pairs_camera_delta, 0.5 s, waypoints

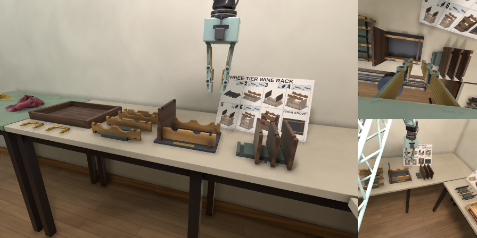R 149 -127 745, -3 94 33, 95 13 -30, 32. Base. Camera 377, 1 -94 -33

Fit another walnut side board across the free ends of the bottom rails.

position x=+148 y=+84 z=-43 rotation rx=-0.1 ry=+0.3 rz=-0.8 | base forward=+0 left=+0 turn_left=+0.0
